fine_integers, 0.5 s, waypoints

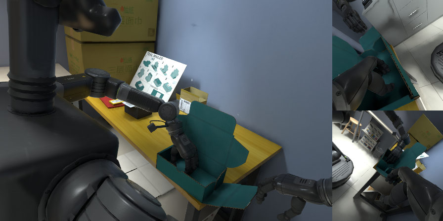R 471 -344 95, 1 22 -98, 4 98 22, 43, tips 15 18 125, 21 76 125, 4 76 125, -12 77 121, -28 79 110. L 479 -31 18, 0 3 -100, 4 100 3, 35, tips 15 -22 124, 21 -72 125, 4 -72 125, -13 -72 122, -27 -74 109. Base. Camera -44 -362 549, 70 57 -43, 67 -74 10
47067,-34447,9464,663,31206,3404,4337,1505,1785,12457,2120,7645,12515,394,7598,12533,-1233,7698,12132,-2802,7896,10958,47902,-3132,1819,-589,-31393,-482,3540,1495,-2163,12422,2072,-7195,12533,356,-7211,12519,-1295,-7236,12212,-2721,-7425,10945,0,0,0

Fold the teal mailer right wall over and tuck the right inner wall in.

47169,-31461,6116,649,30688,6478,4312,1494,1860,12450,2122,7629,12513,396,7588,12489,-1191,7813,12136,-2796,7912,10956,47867,-2892,652,-578,-31390,-870,4246,1493,-2088,12431,2021,-8477,12625,456,-7311,12519,-1291,-7199,12208,-2727,-7439,10945,2,11,6
